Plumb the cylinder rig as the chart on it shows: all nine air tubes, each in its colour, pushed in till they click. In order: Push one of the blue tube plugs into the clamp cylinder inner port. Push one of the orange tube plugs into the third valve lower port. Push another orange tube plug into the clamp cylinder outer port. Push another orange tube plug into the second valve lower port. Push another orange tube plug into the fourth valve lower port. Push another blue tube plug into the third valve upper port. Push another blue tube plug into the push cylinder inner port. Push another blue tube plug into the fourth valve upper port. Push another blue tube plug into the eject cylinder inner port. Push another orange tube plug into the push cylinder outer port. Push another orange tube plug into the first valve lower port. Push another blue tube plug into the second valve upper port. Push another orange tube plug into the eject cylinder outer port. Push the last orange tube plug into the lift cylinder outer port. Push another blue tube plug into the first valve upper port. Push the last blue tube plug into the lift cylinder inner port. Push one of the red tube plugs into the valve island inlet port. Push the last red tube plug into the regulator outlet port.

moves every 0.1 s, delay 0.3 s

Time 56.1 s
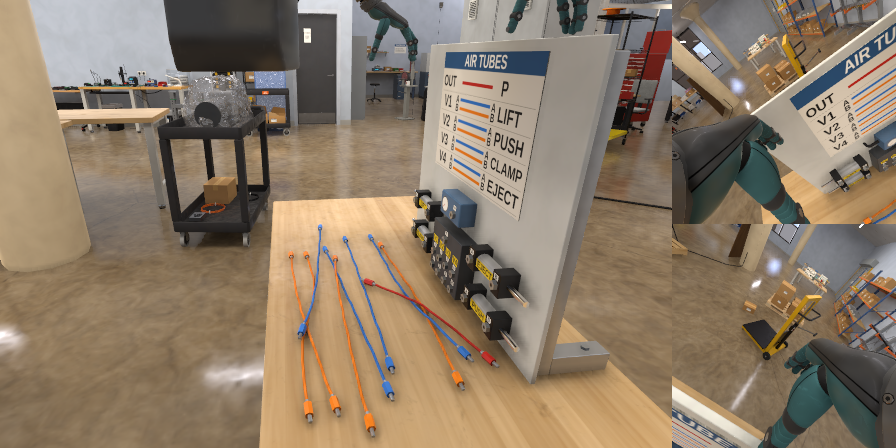C523 R598488467501600500599499513096t515488623i521606624m504606625r487607622e558442373 L540502558501600500401501486096t515512623i521394624m504394625r487393622e426442566

hold
R496499499 L497499504
R489498499 L493498510
R477497497 L487495520
R465495495 L480493531
R456494494 L476492537
R452494494 L475491538
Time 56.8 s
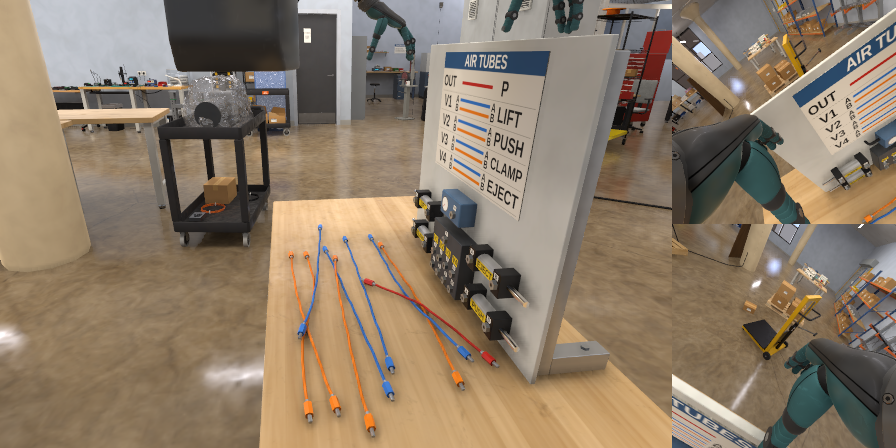C523 R595488467501600501599499513096t515488623i521606624m504606625r487607622e558441372 L538502561500600500401501486096t515512623i521394624m504394625r487393622e425441564

R452493494 L478493532
R454493494 L484495523
R463495495 L492497513
R475497497
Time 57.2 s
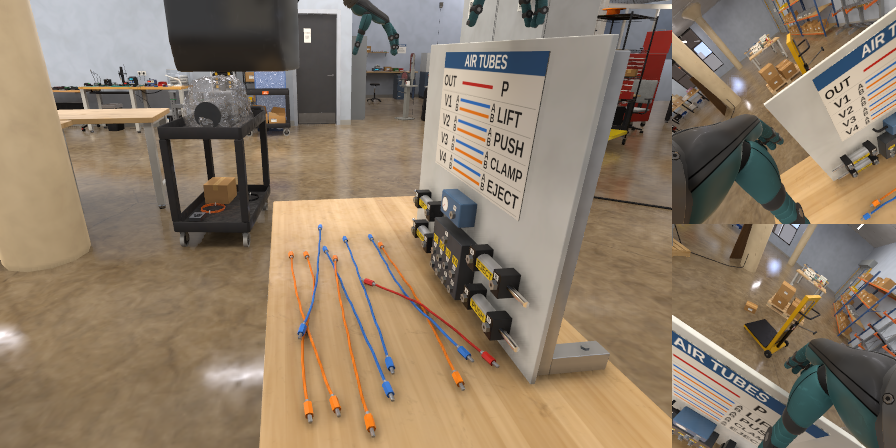C523 R576485464501600501599499513096t515488623i521606624m504606625r487607622e556438369 L527498577501600500401501486096t515512623i521394624m504394625r487393622e416442558

R486498499
R494499500
hold
L500500500
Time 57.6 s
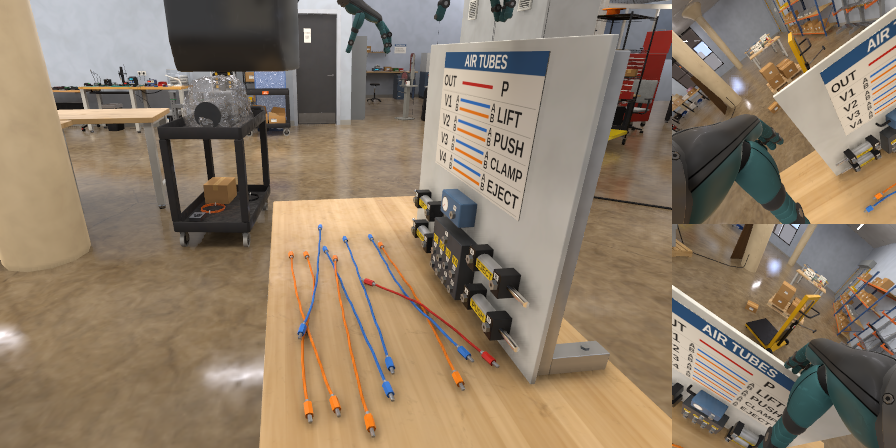C523 R562483462501600501599499513096t515488623i521606624m504606625r487607622e555434368 L524497581501600500401501486096t515512623i521394624m504394625r487393622e413444557

hold
B496500495
B486500482
B472500465
B459500450
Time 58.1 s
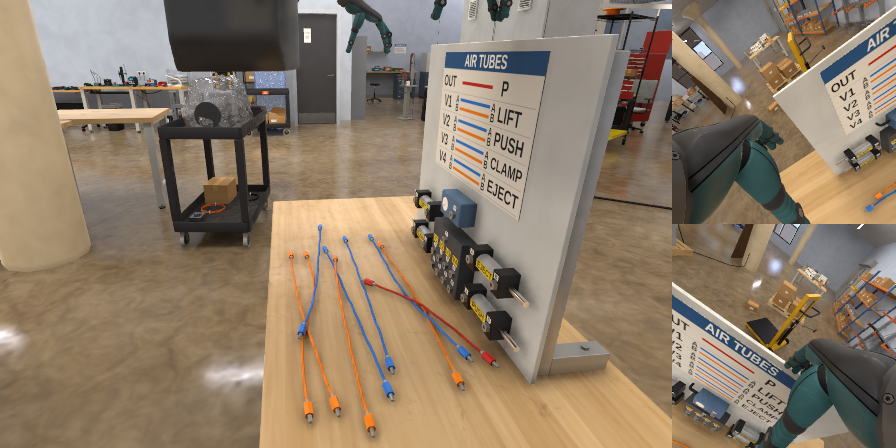C523 R561483462501600501599499513096t515488623i521606624m504606625r487607622e555434369 L524497581500600500401500486096t515512623i521394624m504394625r487393622e413444557

B450498440
B446495434
B446493433
B451491438
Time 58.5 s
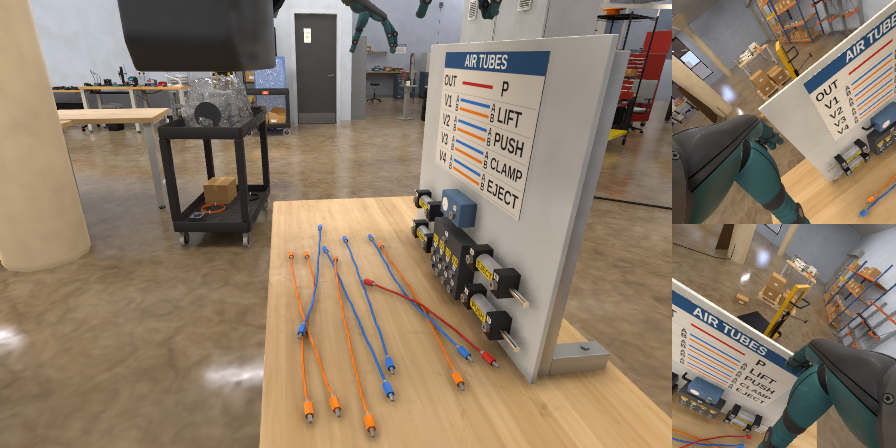C523 R550483449501600501600499502096t515488623i521606624m504606625r487607622e537434359 L527497572500600500400500498096t515512623i521394624m504394625r487393622e414444560

B459490448
B471491461
B484494477
hold
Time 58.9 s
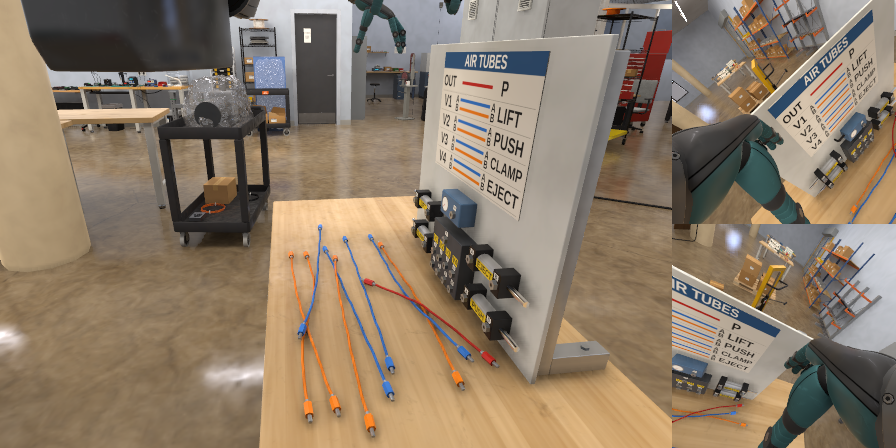C523 R528483427501600500598499482096t515488623i521606624m504606625r487607622e498434341 L530498551500600500401500517096t515512623i521394624m504394625r487393622e416444562

hold
hold
hold
hold
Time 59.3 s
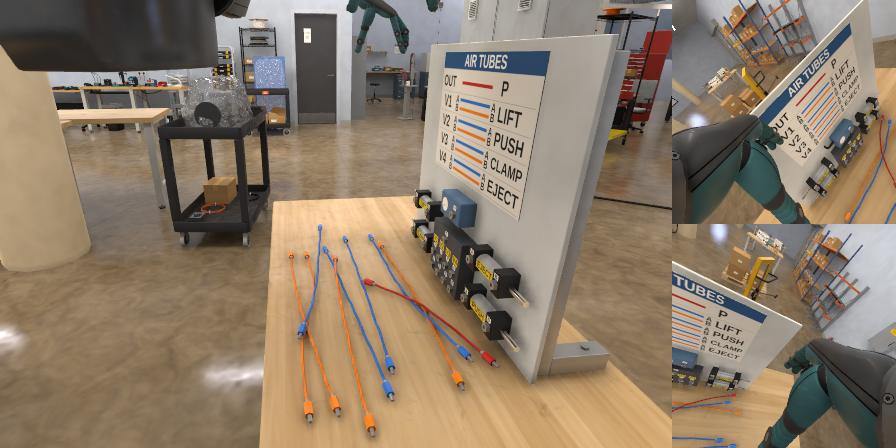C523 R521483420501600500597499477096t515488623i521606624m504606625r487607622e481434335 L530497544500600500403500523096t515512623i521394624m504394625r487393622e418444561

hold
R500503500e500503500 L500503500e500503500
R500510500e500510500 L500510500e500510500
R500517500e500517500 L500517500e500517500
R500523500e500521500 L500523500e500521500
R500527500e501524500 L500527500e500522500
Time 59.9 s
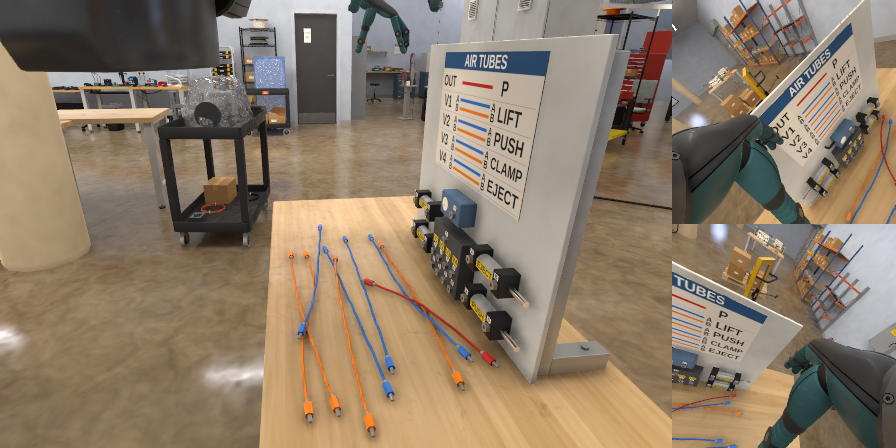C523 R522483420501600500597499477096t515488623i521606624m504606625r487607622e482434335 L530498544501600500403501522096t515512623i521394624m504394625r487393622e418444561

R500526500e501524500 L500526500e500522500
R500522500e500522500 L500522500e500522500
R500521500e500521500 L500521500e500522500
R500520500e500521500 L500520500e500521500
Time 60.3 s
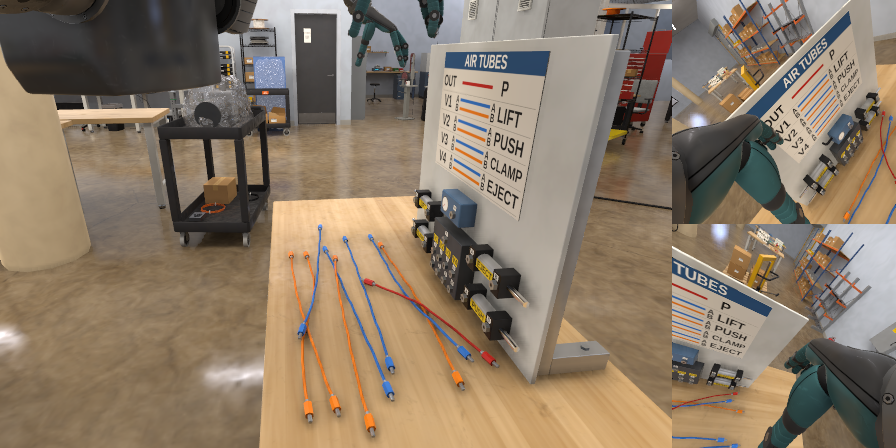C523 R522493420501600500597499477096t515488623i521606624m504606625r487607622e482443335 L530508544501600500403500523096t515512623i521394624m504394625r487393622e418453561

R500520500e500521500 L500520500e500521500
R500520500e500521500 L500521500e500521500
R500521500e500521500 L500521500e500521500
R500519500e500520500 L500519500e500521500
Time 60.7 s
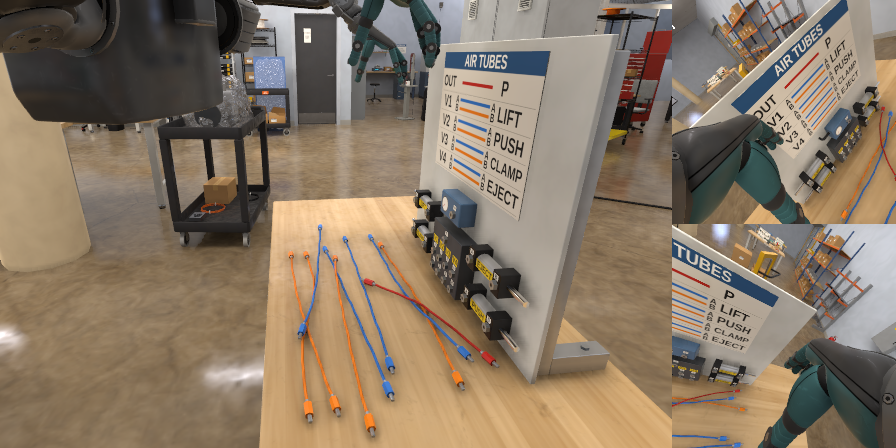C523 R522503420501600500597499477096t515488623i521606624m504606625r487607622e482452335 L530517544501600500403500523096t515512623i521394624m504394625r487393622e418462561

R500514500e499518500 L500513500e499520500
R500506500 L500506500e499512500
hold
R500500500
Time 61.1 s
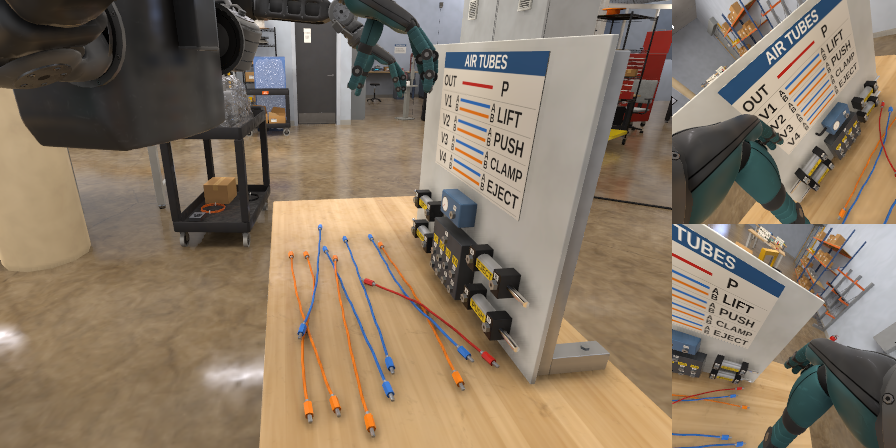C523 R522512420501600500597499477096t515488623i521606624m504606625r487607622e482462335 L530526544500600500403500523096t515512623i521394624m504394625r487393622e418471562

hold
hold
hold
hold
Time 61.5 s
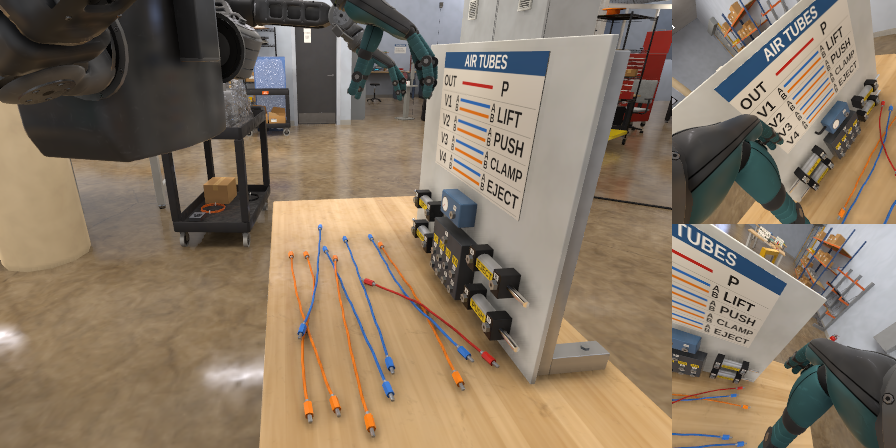C523 R522513420501600500597499477096t515488623i521606624m504606625r487607622e482464335 L530527545501600500403501522096t515512623i521394624m504394625r487393622e418474562

R501500499501502500500
R502500499503504500500
R503500498505506501500
R503500497506508501500
R504499496508511501500e497500495
R506499495510513501500e496499494
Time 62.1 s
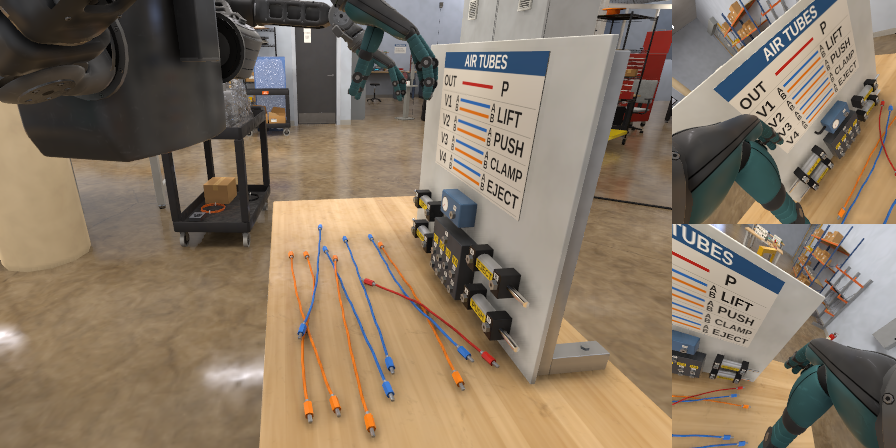C523 R522513420501600502597500474096t515488623i521606624m504606625r487607622e482464335 L530528544500600500403500523096t515512623i521394624m504394625r487393622e418474562

R507499493511515501500e496501492
R508499492512518501500e497503492
R508499492513520502500e496502492
R509498490515522502500e495503490
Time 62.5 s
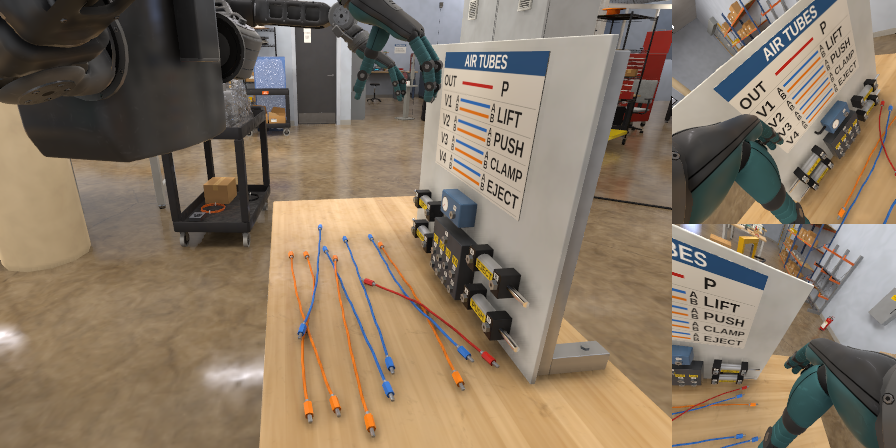C523 R524513419500599514591505460096t515488623i521606624m504606625r487607622e481465333 L530528544500600500403500523096t515512623i521394624m504394625r487393622e418474562

R511498488516524502500e495505489
R512498487516526502500e495505489
R512498485517529502500e494504489
R512498483518531503500e493504487
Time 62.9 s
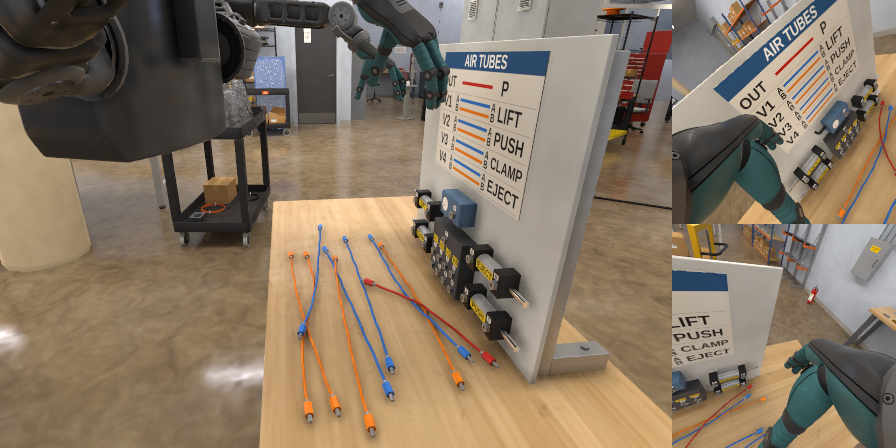C523 R528512416505594533576518437096t515488623i521606624m504606625r487607622e479466329 L530528544500600500403500523096t515512623i521394624m504394625r487393622e418474562

R512498480518532504500e493505487
R513498478518534504500e492506486
R512499477519536504500e492507486
R511500475519537505500e491506486
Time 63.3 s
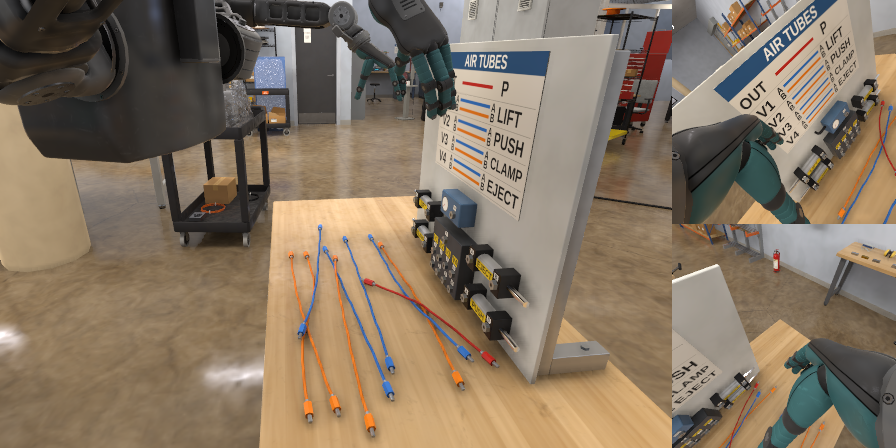C523 R533511410520583552543540419096t515488623i521606624m504606625r487607622e477468323 L530528544501600500403500523096t515512623i521394624m504394625r487393622e418475562

R511500473519538505500e490506486
R510501471518540506500e490506486
R508502469518541507500e490506487
R506502469518541508500e489507486
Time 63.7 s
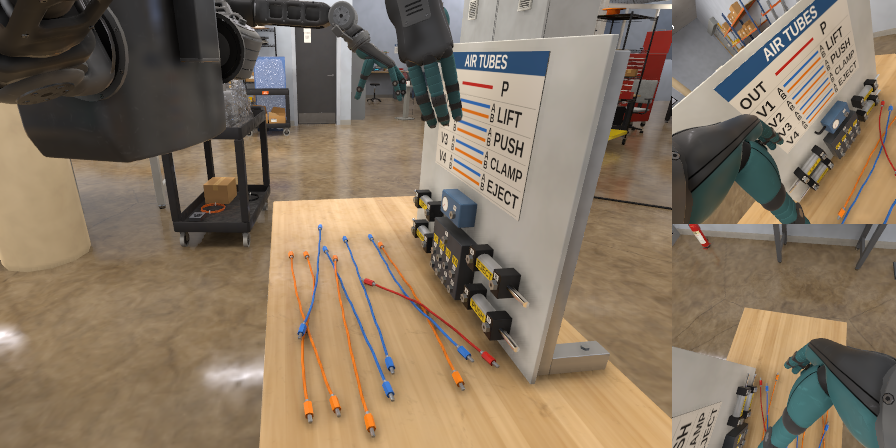C523 R540510400544570557496565424096t515488623i521606624m504606625r487607622e473471317 L530527544501600500403501523096t515512623i521394624m504394625r487393622e418474562

R504504469518541509500e488508486
R503504469518542509500e488507487
R501505469517542510500e487507487
R499505469517542511500
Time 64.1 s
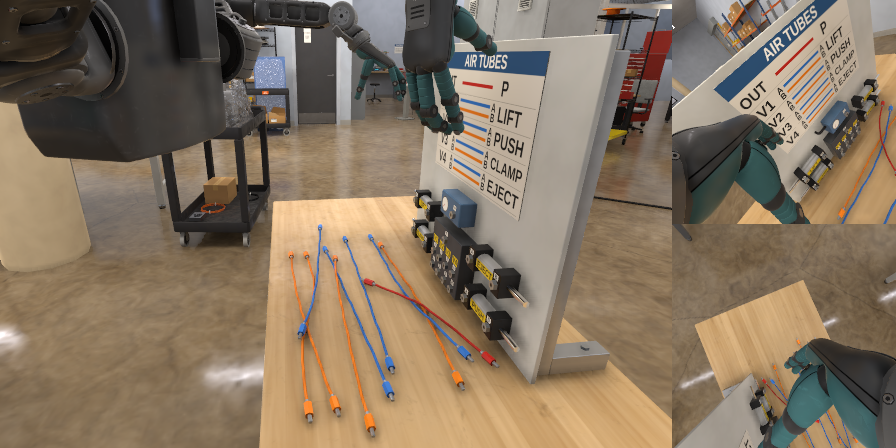C523 R544510387568561540452579461096t515488623i521606624m504606625r487607622e469474311 L530528544501600500403500523096t515512623i521394624m504394625r487393622e418474562

R497505471516541511500
R495505472516540512500
R494505474516540513500
R493505476515539513500
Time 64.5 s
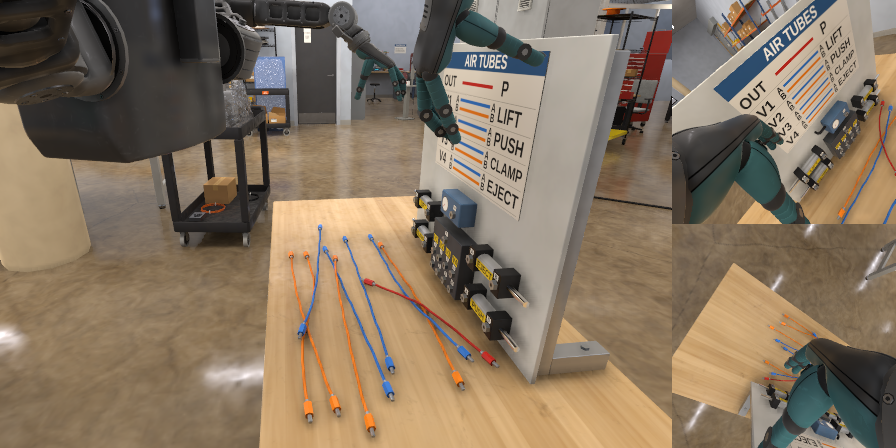C523 R545512372575565511434572520096t515488623i521606624m504606625r487607622e463477305 L530528544500600500403500523096t515512623i521394624m504394625r487393622e418475562

R492504478515537513500
R492503480514536514500
R493503482514534514500
R493502484513532514500
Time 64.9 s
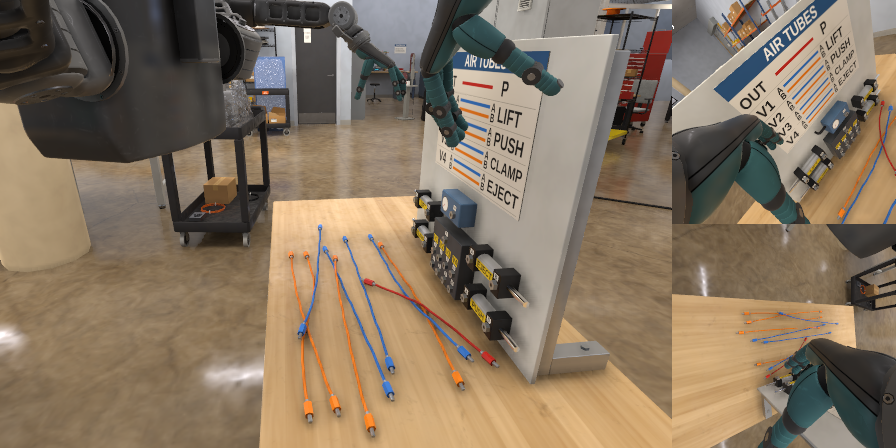C523 R542515360560579487450550571096t515488623i521606624m504606625r487607622e457480300 L530528544501600500403500523096t515512623i521394624m504394625r487393622e418475562

R493502485513531514500
R494501486512529513500
R494500487511527512500
R494499490511524512500
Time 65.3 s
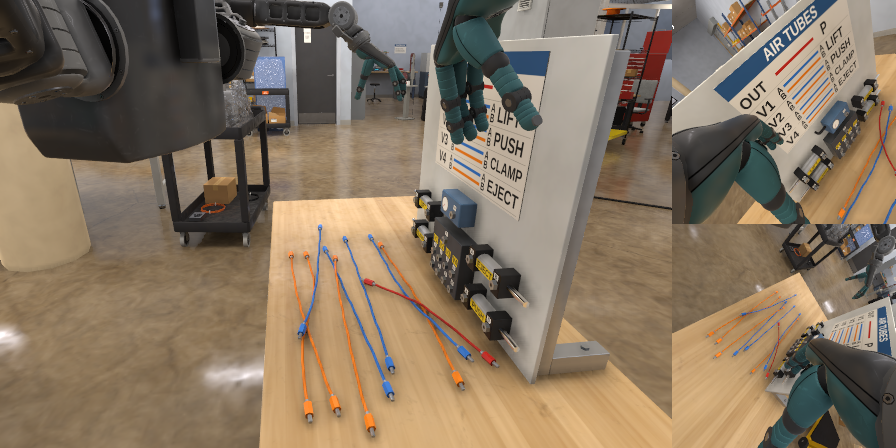C523 R538516351533592480487525596096t515488623i521606624m504606625r487607622e452483297 L530528544501600500403500523096t515512623i521394624m504394625r487393622e418475562

R496499491510522511500
R497499491509520510500
R497499492508518509500
R497499493508515508500
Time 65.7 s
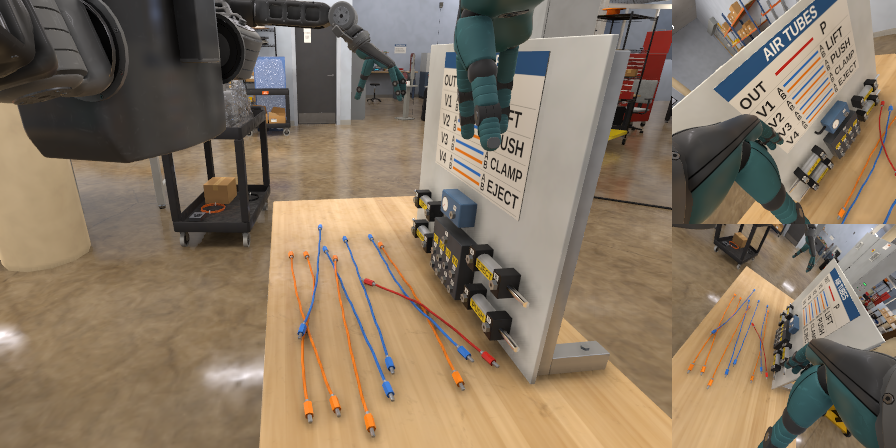C523 R534517346508599489524509597096t515488623i521606624m504606625r487607622e447485294 L530528544501600500403500523096t515512623i521394624m504394625r487393622e418475562

R498499494506512507500
R499499495505510506500
R499499497504508504500
R499499498503506503500
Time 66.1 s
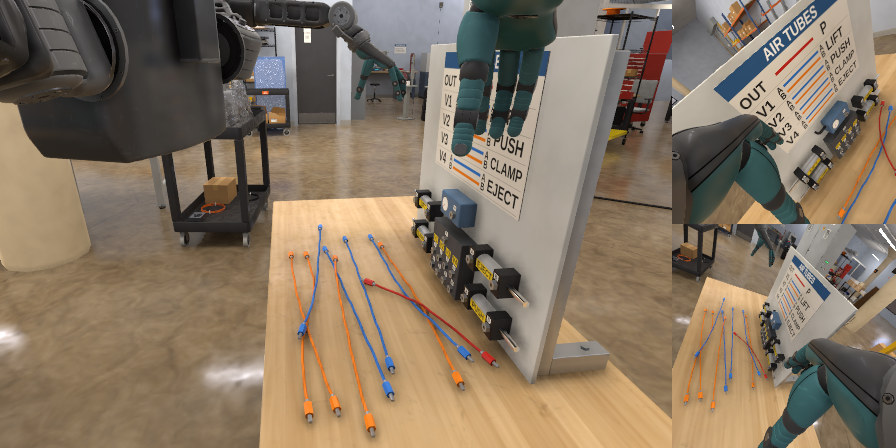C523 R532516343493600502548502587096t515488623i521606624m504606625r487607622e444486293 L530528544501600500403500523096t515512623i521394624m504394625r487393622e418475562

hold
R500500499
R500500499500500500500
hold
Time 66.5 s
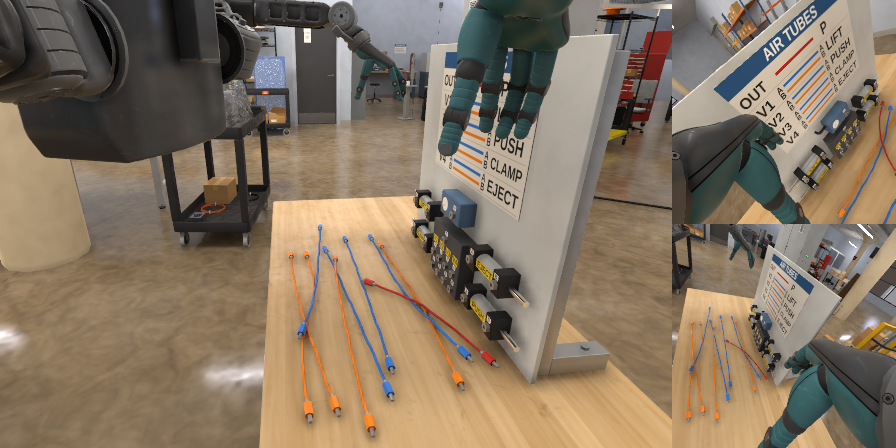C523 R531516342486599510559500581096t515488623i521606624m504606625r487607622e442486292 L530528544500600500403500523096t515512623i521394624m504394625r487393622e418475562

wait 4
R501500501
hold
hold
hold
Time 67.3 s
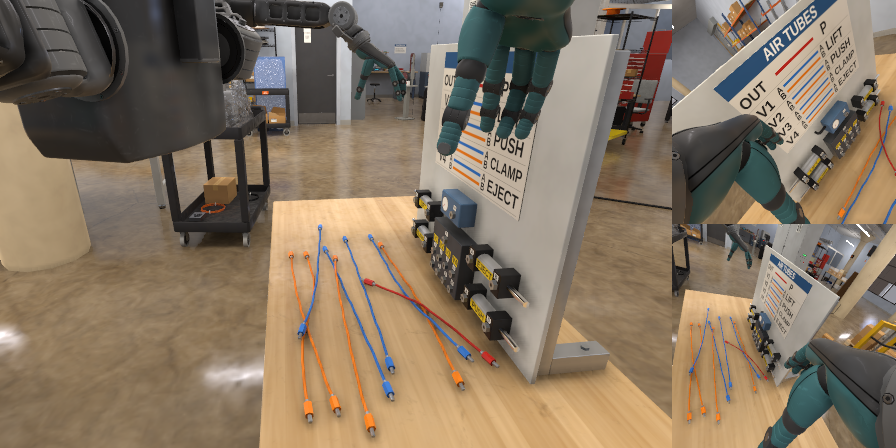C523 R531516342486598510559500580096t515488623i521606624m504606625r487607622e442487292 L530528544500600500403500523096t515512623i521394624m504394625r487393622e418475562

hold
Li498500500m500512501r500507501
Li496500500m500543488r500533498
Li495500500m501558464r502561474
Lm502542455r502553453
Li498500500m502518467r504527451
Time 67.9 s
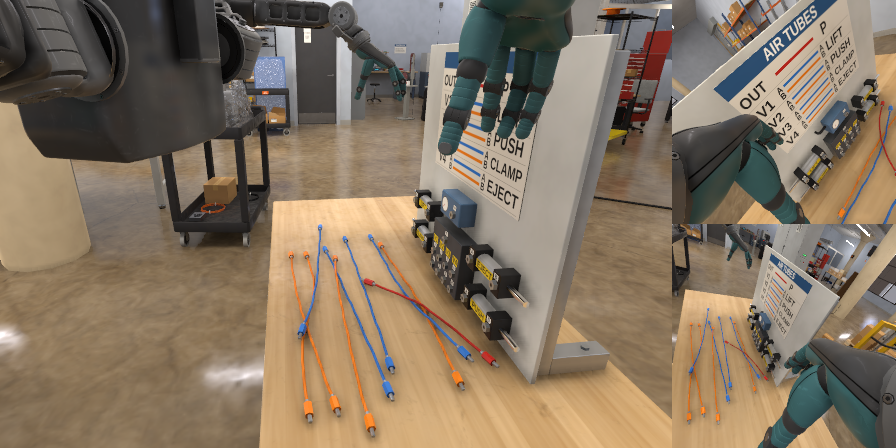C523 R532516342486598510559500580096t515488623i521606624m504606625r487607622e442486292 L530528544500600500403500523096t515512623i521394624m504397626r487395622e418475562

Lm501504486r501507474
Lm500502493r500502493
Lr500500496
L500501499m500500497
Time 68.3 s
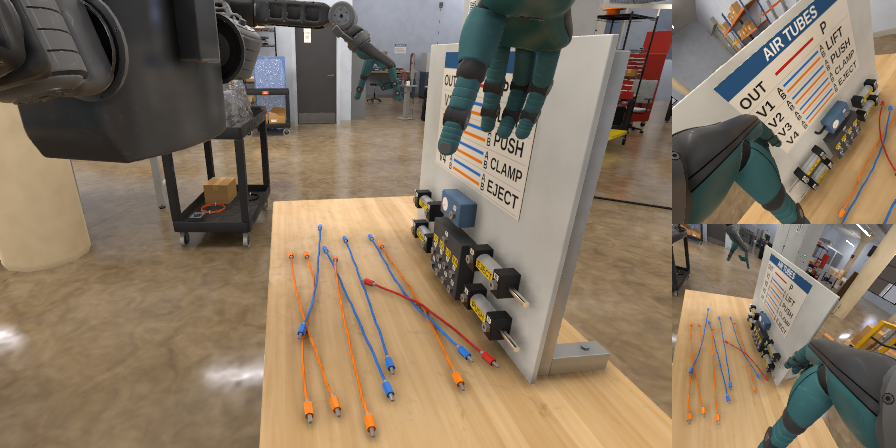C523 R532516342486598510559500580096t515488623i521606624m504606625r487607622e442486292 L530528544500600500403500523072t515512623i516396624m506455582r490459578e418475561

L501502498501500501500
L502504497502501502500
L504508495502502503500
L505512492503502504500
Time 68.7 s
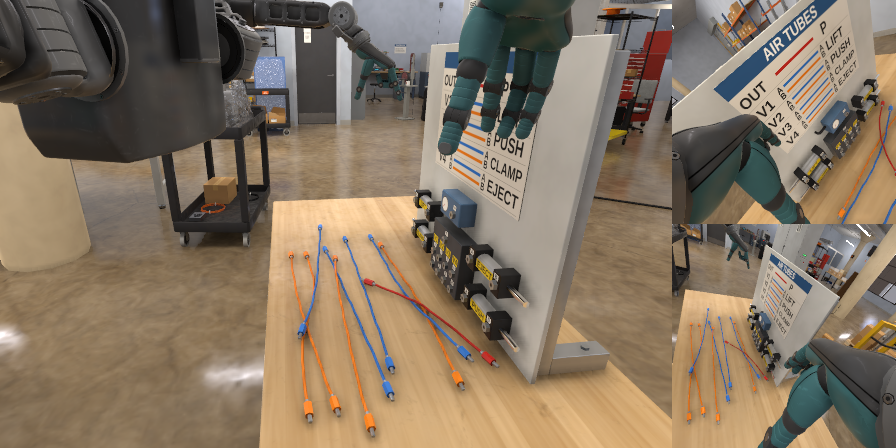C523 R532516342486598510559500580096t515488623i521606624m504606625r487607622e442486292 L530528544501600500403500523072t515512623i515394624m506457575r490460567e418475561

L507515489505503505500
L508518487506503506500
L509522485507503507500
L510526482507504507500
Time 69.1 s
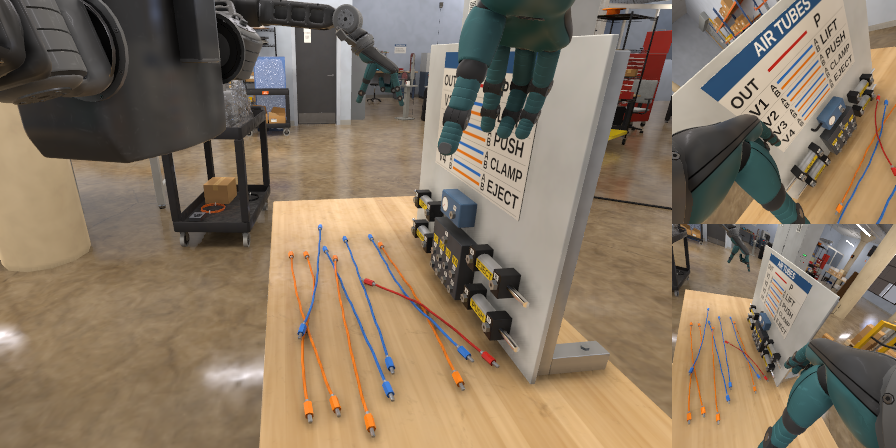C523 R532516342486598510559500580096t515488623i521606624m504606625r487607622e442486292 L532531542496600504403495525072t515512623i515394624m506456574r490460567e422473563

L511529479507504506500
L510532477508504506500
L509535474508504505500
L509537471506503504500
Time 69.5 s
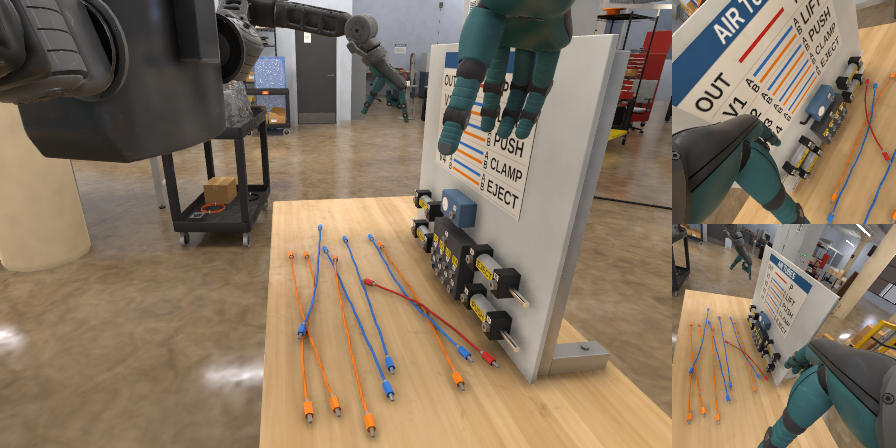C523 R532516342486598510559500580096t515488623i521606624m504606625r487607622e442486292 L535540536487598514406483529072t515512623i515394624m506456574r490460567e435472565

L508539468505502503500e542525502
L506541466504502501500e539528500
L503542463503501499500e537535497
L500541461501499498500
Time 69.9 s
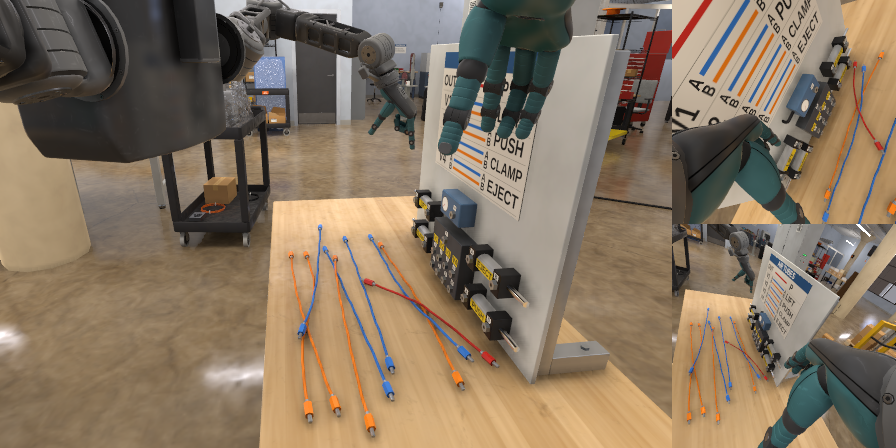C523 R532516342486598510559500580096t515488623i521606624m504606625r487607622e442486292 L539555525480595525409472531072t515512623i515394624m506456574r490460567e453480568

L498541461499496497500
L496539462497494496500e518550492
L493537463495492495500e509553491
L490535466493489495500e499555490
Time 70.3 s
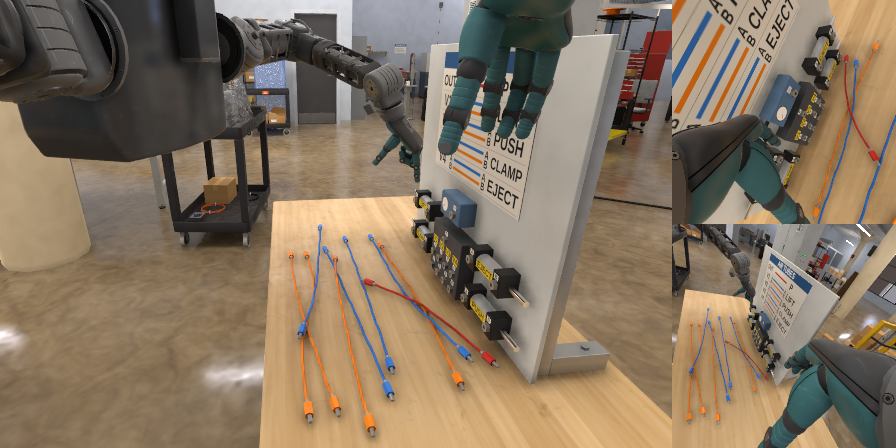C523 R532516342486598510559500580096t515488623i521606624m504606625r487607622e442486292 L541573510480593529409471531072t515512623i515394624m506456574r490460567e469495567

L489532469492486494500e493553488
L489528474492483494500e486552486
L488525479492481494500e479551485
L487523486493479494500e472547484
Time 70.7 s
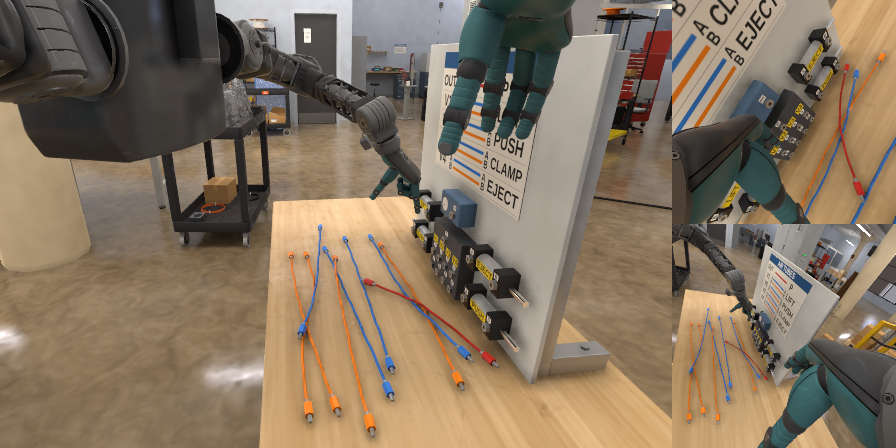C523 R532516342486598510559500580096t515488623i521606624m504606625r487607622e442486292 L538590493482596520405478521072t515512623i515394624m506456574r490460567e473518563

L486521493493477495500e467542483
L485519499494476495500e463536483
L484517505495476495500e461531483
L483515510497476496500e459525483
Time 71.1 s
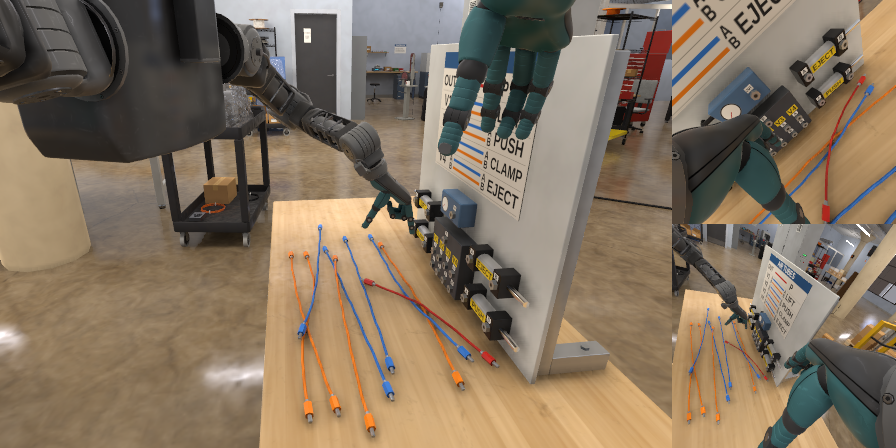C523 R532516342486598510559500580096t515488623i521606624m504606625r487607622e442486292 L533601483488599504401488495072t515512623i515394624m506456574r490460567e465540557

L483514515498476496500e460520483
L482512517499477496500e462515484
L482510518500479497500e464512485
L482508518501482497500e468508485
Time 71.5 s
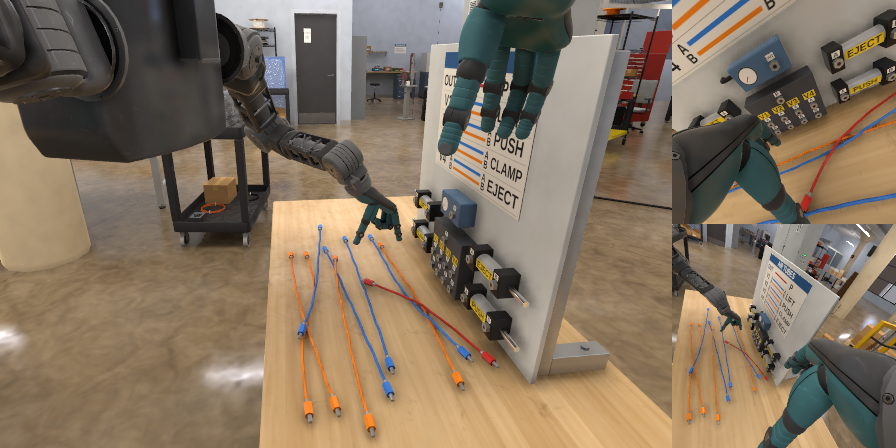C523 R532516342486598510559500580096t515488623i521606624m504606625r487607622e442486292 L527609484495600493408493461072t515512623i515394624m506456574r490460567e448554549

L484508518502484497500e472505487
L485506517502486498500e477503489
L488504514502488499500e482502491
L491503510501491499500e487502493
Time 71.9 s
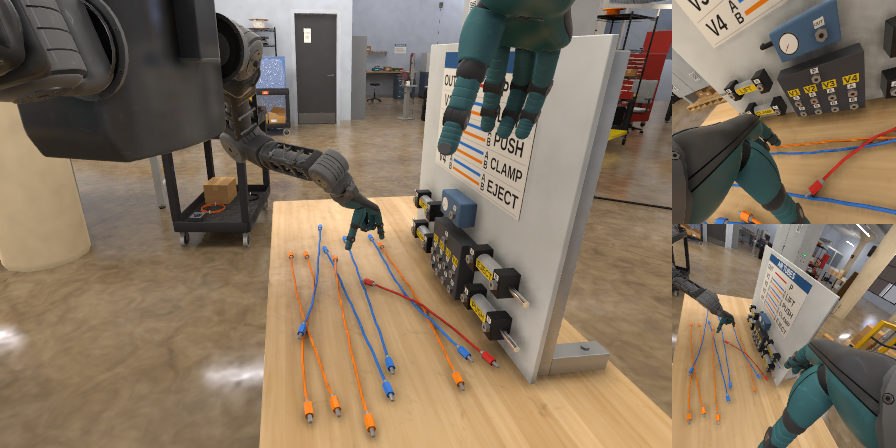C523 R532516342486598510559500580096t515488623i521606624m504606625r487607622e442486292 L519613492503600491425497434072t515512623i515394624m506456574r490460567e432559543

L494502506501495499500e491501495
L497501503501498500500
hold
hold
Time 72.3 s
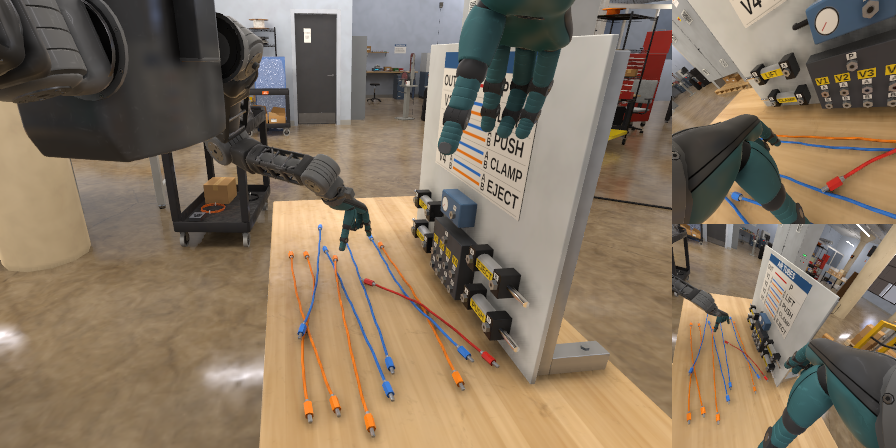C523 R532516342486598510559500580096t515488623i521606624m504606625r487607622e442486292 L514615498507600494438500422072t515512623i515394624m506456574r490460567e424559539

hold
L501506499t500495501i500505501
L503513497t500488502i500511502
L506523495t500486501i500513501
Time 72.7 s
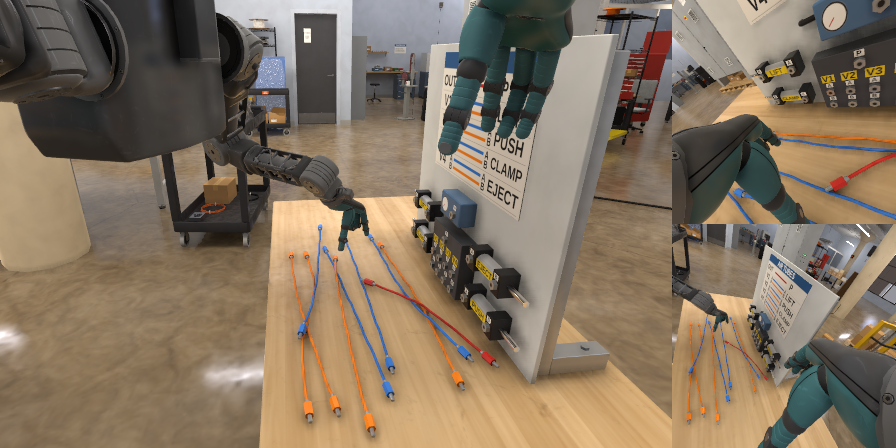C523 R532516342486598510559500580096t515488623i521606624m504606625r487607622e442486292 L513615499507600495439500421072t515512623i515394624m506456574r490460567e423560538

L509531493t500489498i500513494
L510535492t500490492i500511489e510512488
L510534493t500488484i500512483e511511488
L508526495t501490485i501510488e508508490
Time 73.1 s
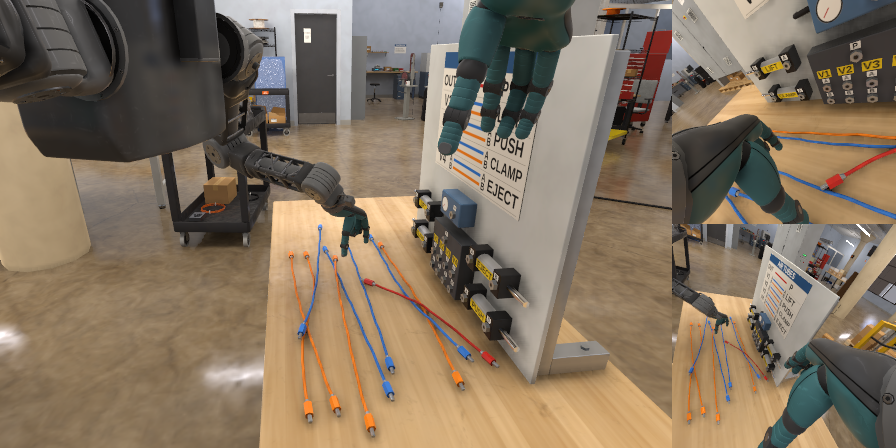C523 R532516342486598510559500580096t515488623i521606624m504606625r487607622e442486292 L514621498507600495439500421055t515501625i515405626m506456574r490460567e424562536

L505517496t501489490i501510494e505506493
L502508498t501489496i501510499
Lt501491499i502511500
Lt501491499i501505500
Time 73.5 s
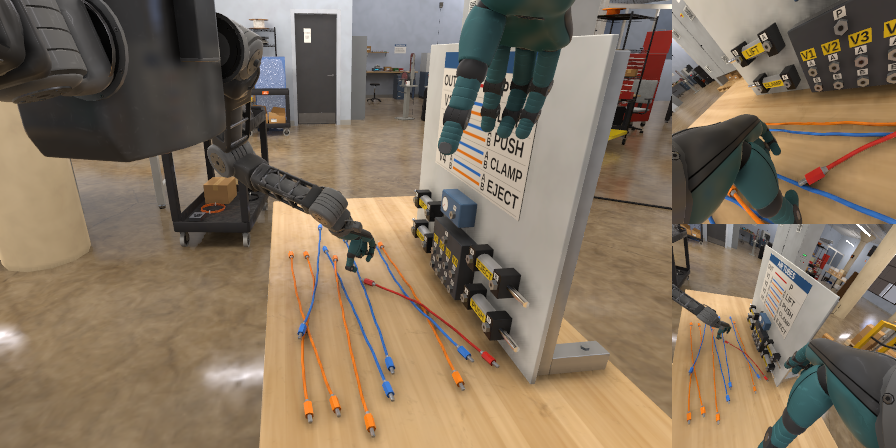C523 R532516342486599510559500580096t515488623i521606624m504606625r487607622e442486292 L518635495507600495439500421031t516486611i516423609m506456574r490460567e428566531

Lt500497500i500501500
Lt500500498i501505497m500500499r500500498
Lt500505500i500501500r500500499
Lt500498500i500501500m500500501
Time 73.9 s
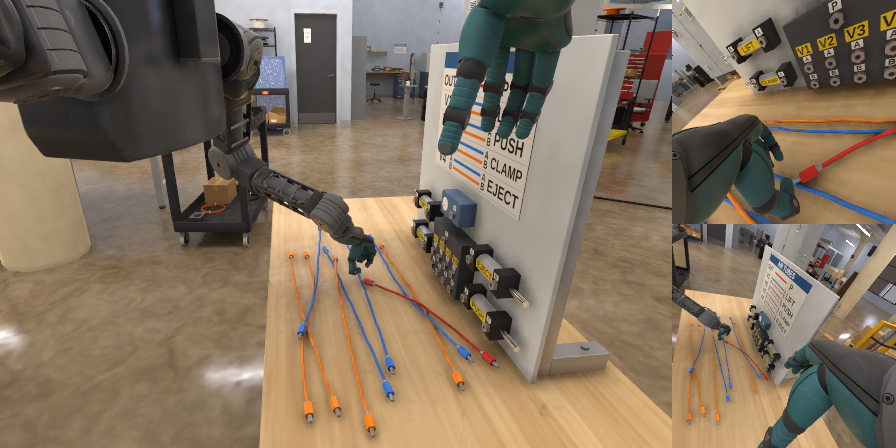C523 R532516342486598510559500580096t515488623i521606624m504606625r487607622e442486292 L519637494507600495439500421013t517474607i518434608m506456574r490460567e429567530

Lm500500501r500500501
Lt500496500
L502502498t501494497i501507497m500500499r500500499
L505504494t501488495i502513494m500500497r500500497
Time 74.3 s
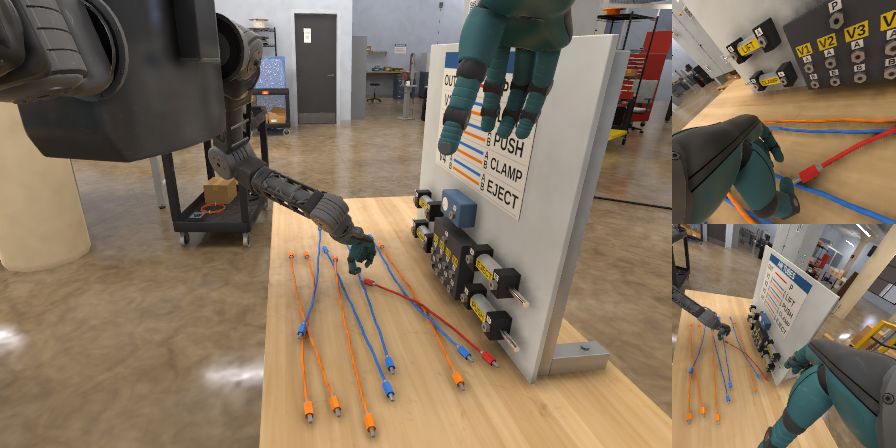C523 R532516342486598510559500580096t515488623i521606624m504606625r487607622e442486292 L519637494507600495439500421013t517475606i518436607m506456574r490460565e429567530

L507507490500501500500t500498500i500502500m500500499r501500500
L509510488t500504502i499493503m500500501r500500502
L507512490500501500500m500500502r500500502
L504512494i499496502
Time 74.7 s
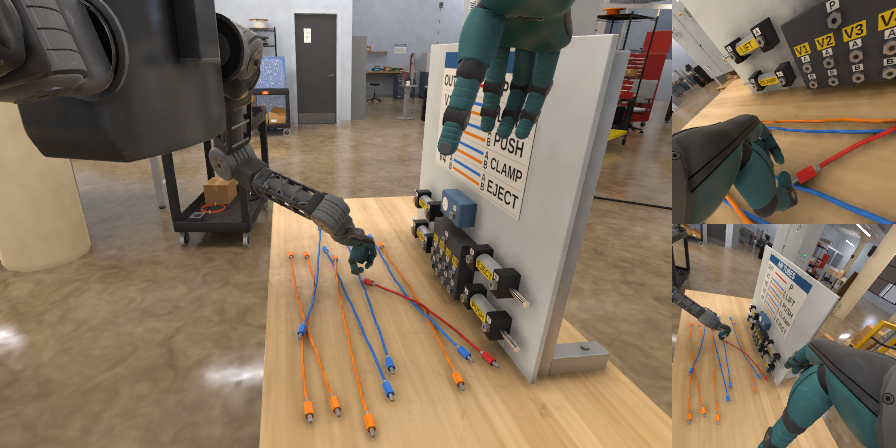C523 R532516342486598510559500580096t515488623i521606624m504606625r487607622e442486292 L520638493507600495439500421001t518466604i519443604m506457573r490460565e429568529

L501511499
L500508501
L500504500
hold
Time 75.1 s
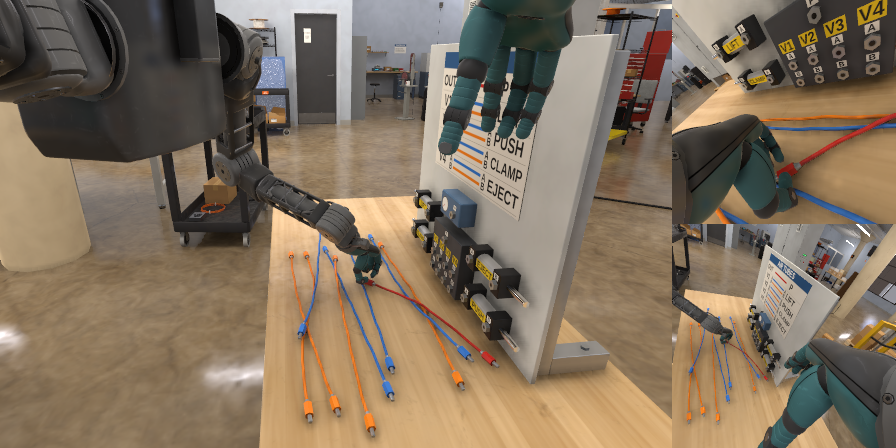C523 R532516342486599510559500580096t515488623i521606624m504606625r487607622e442486292 L523643489507600495438500422008t518469606i518436608m506457574r490460566e432571525

hold
hold
hold
Lt500496501i501505500
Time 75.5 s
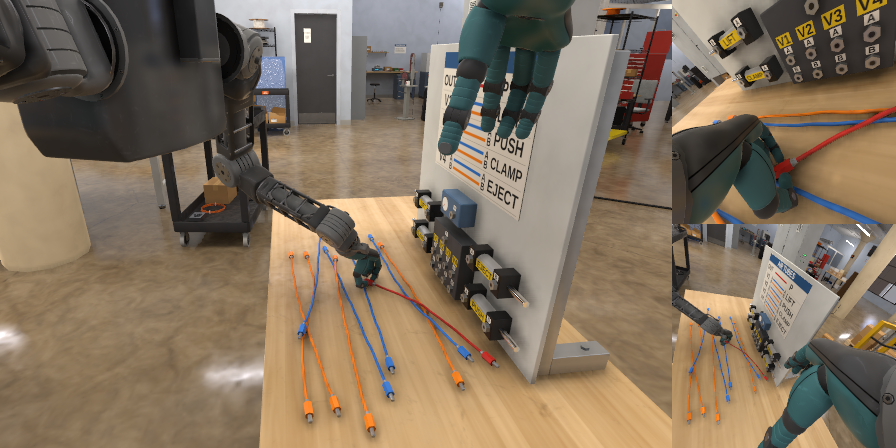C523 R532516342486598510559500580096t515488623i521606624m504606625r487607622e442486292 L523645489507600495438500422008t518470606i518436608m506457574r490460566e432571524

hold
Lt500496500i501506499
Lt499500500i500501500
Lt500497497i501505497m500500499r500500499
Lt500498498i500503498m500500498r500500498
Lt501497498i501504498r500500497
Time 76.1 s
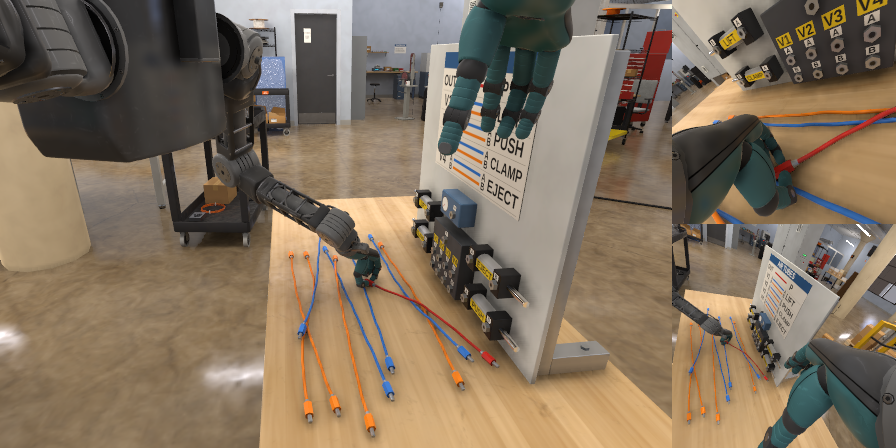C523 R532516342486598510559500580096t515488623i521606624m504606625r487607622e442486292 L523645489507600495438500422002t518466607i518441608m506457574r490460566e432571524

Lt501496498i501505498m500500498
Lt500495498i501506498m500500498
Lm500500498r500500499
Lt500494498i501507497
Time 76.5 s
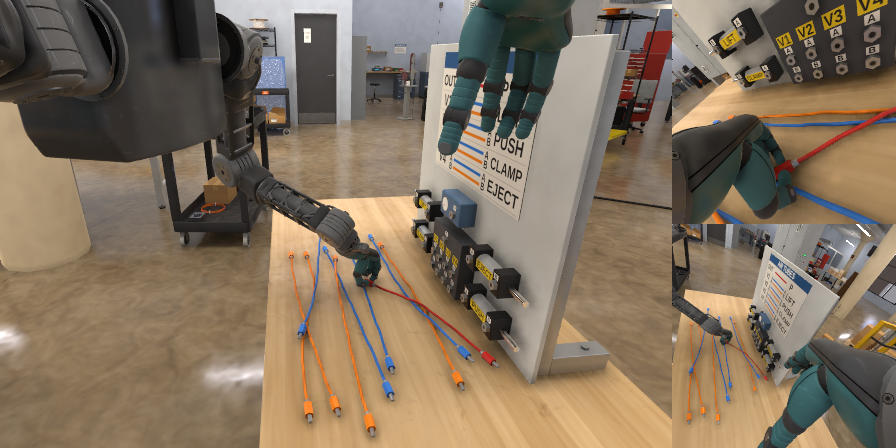C523 R532516342486598510559500580096t515488623i521606624m504606625r487607622e442486292 L523645489507600495438500422002t518466606i519441608m506457572r490460564e432571524

L500499500t500493497i501508496m500500499r500499499
L498496500t500492496m500500499r500499499
L496493501499501500500t501491495i502509495
L494489504499503500500
